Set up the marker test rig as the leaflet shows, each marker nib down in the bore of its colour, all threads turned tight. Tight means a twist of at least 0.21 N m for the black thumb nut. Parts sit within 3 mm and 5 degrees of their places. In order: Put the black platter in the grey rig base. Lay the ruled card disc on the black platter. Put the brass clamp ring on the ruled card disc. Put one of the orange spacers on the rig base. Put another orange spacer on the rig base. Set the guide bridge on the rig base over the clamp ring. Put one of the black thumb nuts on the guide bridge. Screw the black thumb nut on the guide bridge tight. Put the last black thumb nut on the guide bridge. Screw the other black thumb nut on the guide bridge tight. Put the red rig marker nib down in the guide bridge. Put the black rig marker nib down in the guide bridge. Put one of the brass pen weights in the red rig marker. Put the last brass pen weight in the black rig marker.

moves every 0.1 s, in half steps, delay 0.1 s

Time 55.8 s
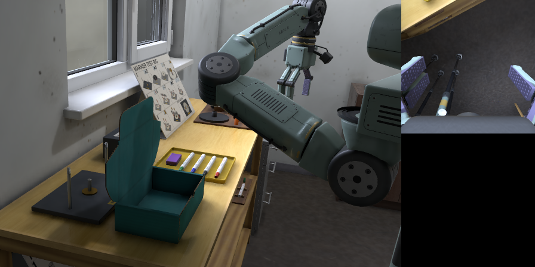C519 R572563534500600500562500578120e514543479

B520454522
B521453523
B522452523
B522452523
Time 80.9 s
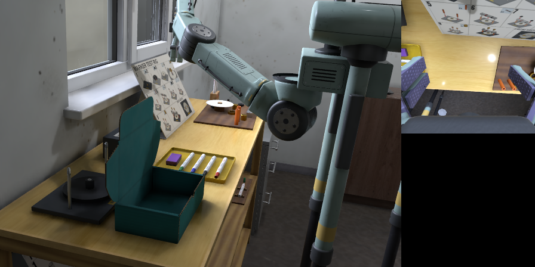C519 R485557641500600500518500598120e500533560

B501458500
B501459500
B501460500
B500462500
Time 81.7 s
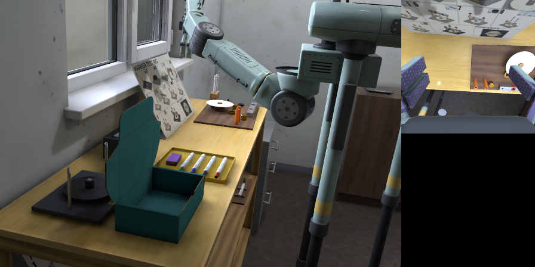C519 R492557671500600500518500598120e507533592

B501472500
B500474500
B500476500
B500479500
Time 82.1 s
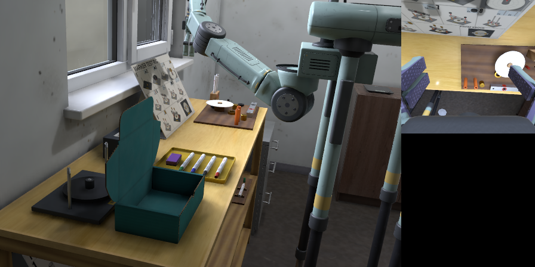C519 R494557683500600500518500598120e510533603

B500481500
B500483500
B500486500
B500489500
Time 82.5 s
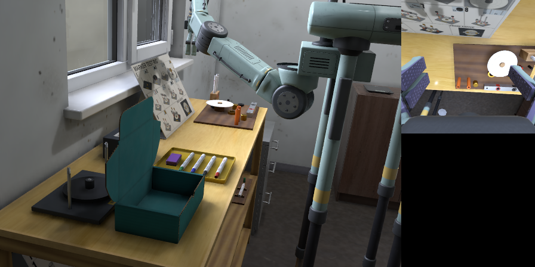C519 R497557692500600500518500598120e512533611

B500491500
B501494500
B501496500
hold
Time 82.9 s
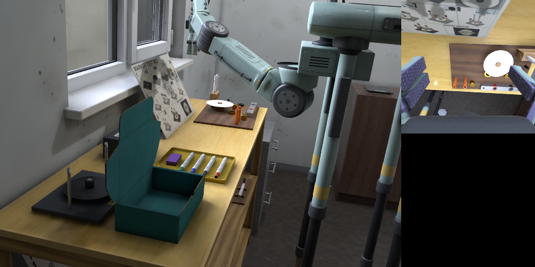C519 R497557696500600500518500598120e513533615

hold
hold
R506512507
R513528517
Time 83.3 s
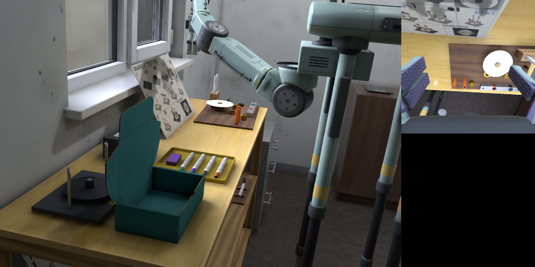C519 R497557697500600500518500598120e513533615

R526554532500498500500
R538574545
R544588552500496500500
R547592555e507540533
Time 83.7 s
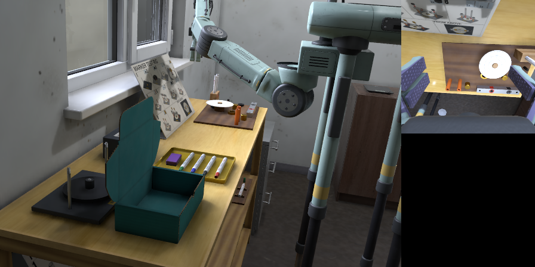C519 R502567702500600500517500599120e512538619

R545594556500496500500e514538535
R546592553
R544594554502496499500
R542590552502496499500
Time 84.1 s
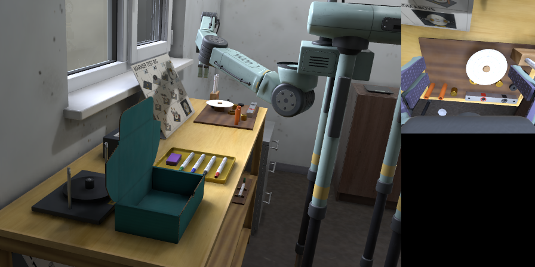C519 R512586714500600499514501599120e515546627

R538586545
R531576535
R519558522502498499500e508524514
R507536509
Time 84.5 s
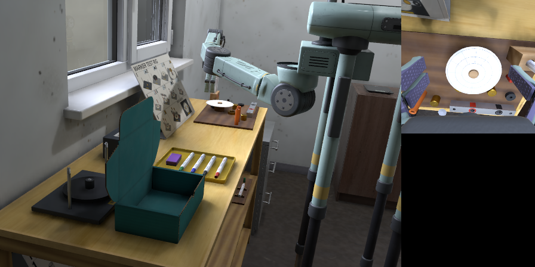C519 R519604723500600499513501599120e519556634

R501516502
R500506500
hold
hold
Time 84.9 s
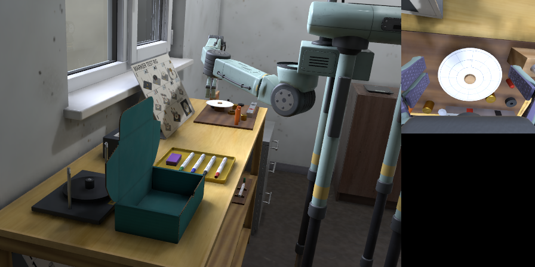C519 R520609725500600500512500599120e519558635

R500514500
R500530500
R501542502
R501544502
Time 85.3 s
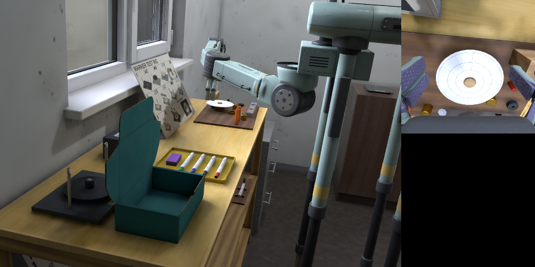C519 R520613725500600500512500599120e519560634

R500534500
R500522500
R500510500
hold
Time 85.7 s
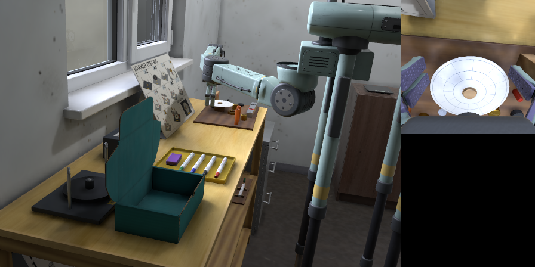C519 R520619725500600500512500599120e518563634

hold
R500500500500500500492
hold
hold
hold
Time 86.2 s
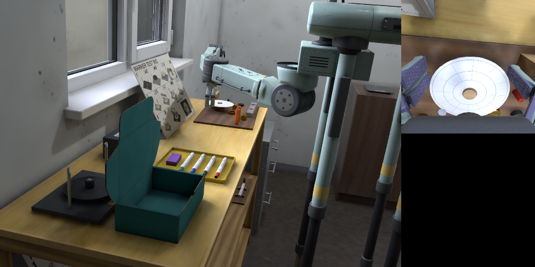C519 R520619725500600500512500599116e518564634

hold
R500500500500500500495
hold
hold
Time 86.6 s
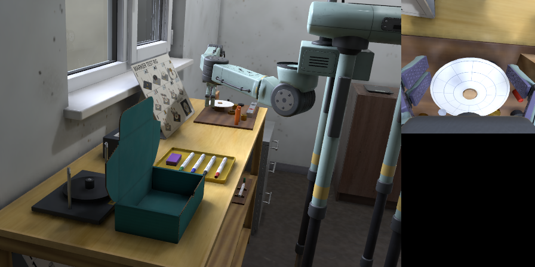C519 R520619725500600500512500599114e518564634

R500486500
R498466499
R493438490500502500500e498462494
R484420480
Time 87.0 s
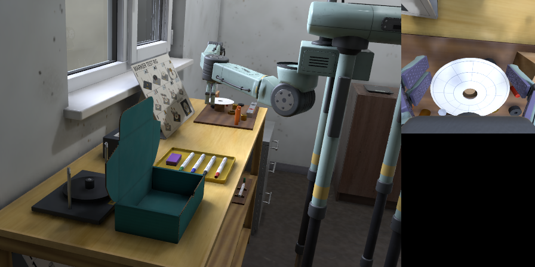C519 R520616725500600500512500599114e518562634

R477404471500504500500
R471398465500506500500
R471396463498508501500e492444473
R470396461498506501500
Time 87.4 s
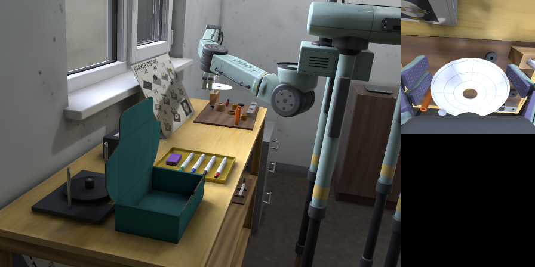C519 R515595718500600501515499599113e516553630

R470392461498506501500
R470396461
R471406465499504498500
R477422471500504500500
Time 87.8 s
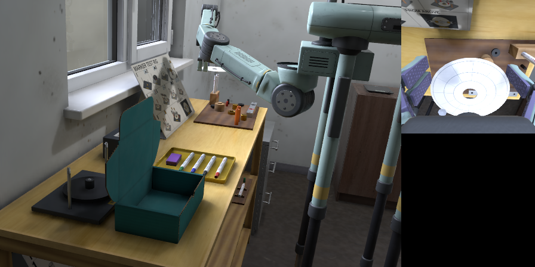C519 R509573710500600500519500598113e515542625

R481444478498504501500
R490464486e511474495
Re507482496
R498494499
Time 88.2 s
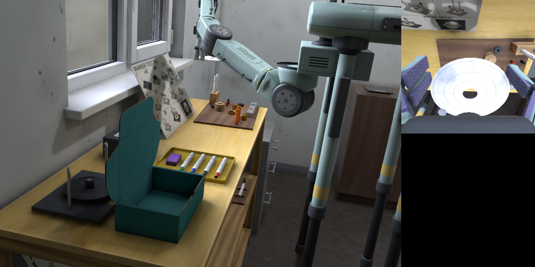C519 R506563706500600500521500598113e517536623

hold
hold
hold
B500501500
B500504500
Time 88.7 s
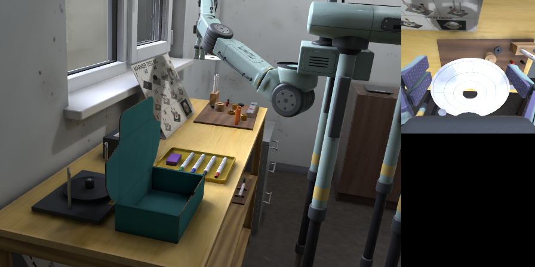C519 R506563706500600499521501598113e518535623

B500507500
B500510500
B500513500
B500516500
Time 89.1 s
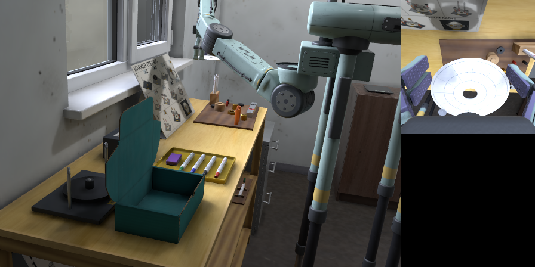C519 R505563703500600499521501598113e517535621

B500519500
B500522500
B500524500
B500526500
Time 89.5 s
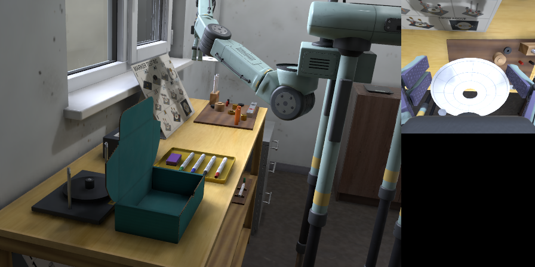C519 R503563695500600499521501598113e515535614

B500528500
B499531500
B499534499
B500537499
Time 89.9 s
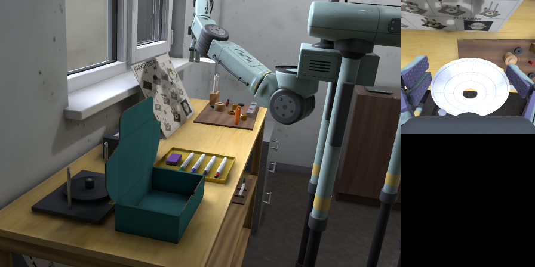C519 R501563684500600499521501598113e513535603

B500538500
B500540500
B500541500
B500542500
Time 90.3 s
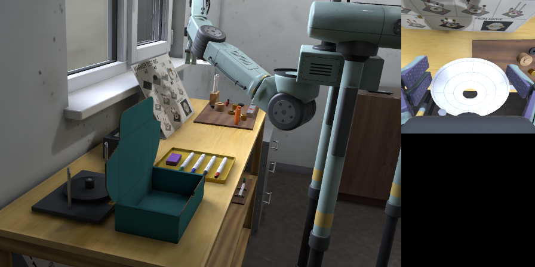C519 R497563668500600499521501598113e509535587

B499544500
B499545500
B500546500
B500547500
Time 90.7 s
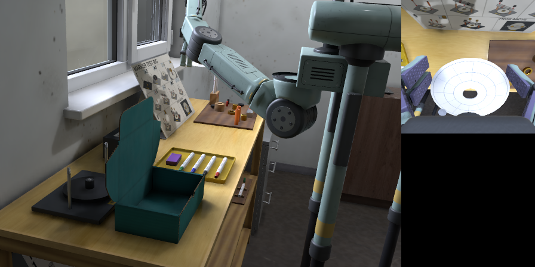C519 R494563653500600499521501598113e505535570

B500548499
B499548499
B500548500
B500549500
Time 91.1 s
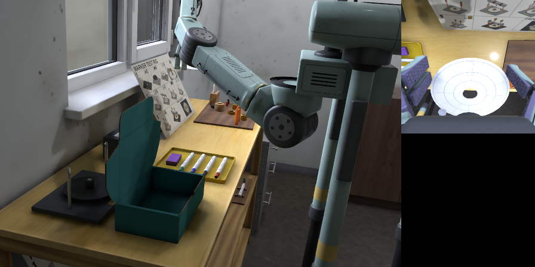C519 R489563632500600500521500598113e501535551

B500549500
B499549500
B499548500
B500547499
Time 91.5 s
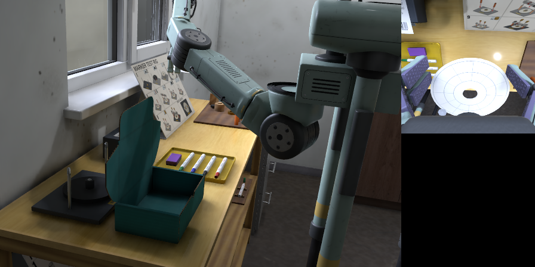C519 R484563612500600500521501598113e496535532

B500546499
B500545500
B499544500
B500542500
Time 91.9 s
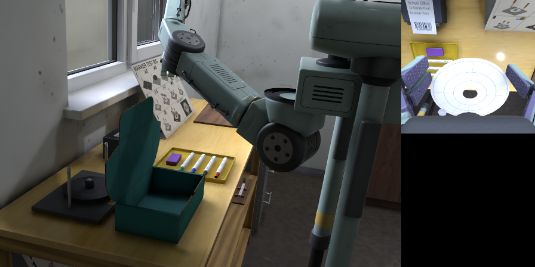C519 R480563594500600500522500598113e492535513

B500541500
B500539500
B499537500
B499535500
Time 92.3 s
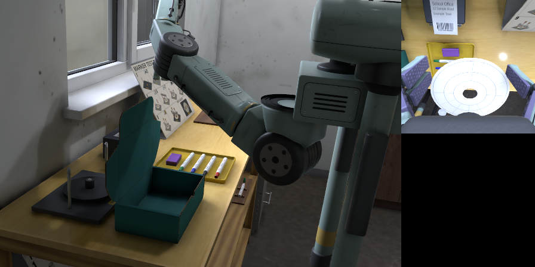C519 R476563578500600500522500598113e488535497

B500533500
B500531500
B500529500
B500526500
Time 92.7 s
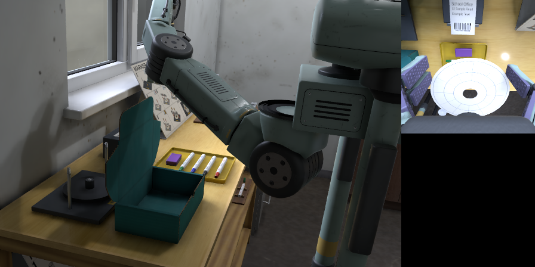C519 R473563565500600500522501598113e485535483

B500523499
B500521499
B500518500
B500516500
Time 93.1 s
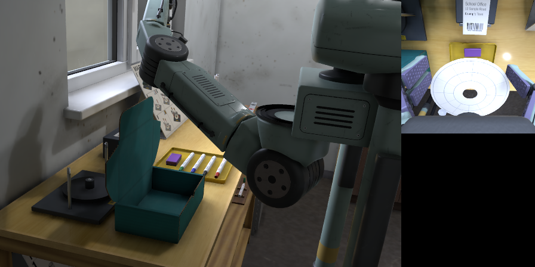C519 R471563557500600500522500598113e483535474

B500513500
B500510500
B500506500
B500503500
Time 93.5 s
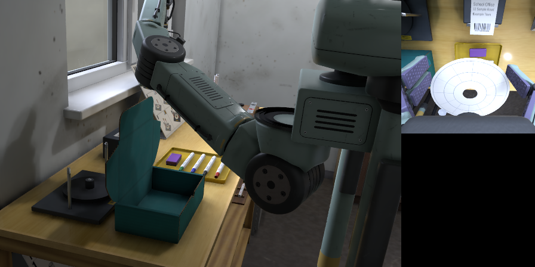C519 R470563551500600500522500598113e481535468

hold
hold
hold
R490496488500498500500
R477494471500496500500
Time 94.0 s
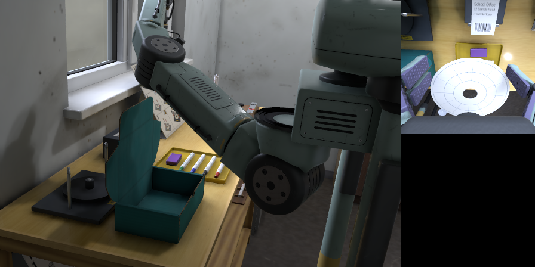C519 R470563550500600499522501598113e481535468

R457490446500492500500
R444490427499488498500
R430500416499486498500e447498417
R426518415499488498500e449504415
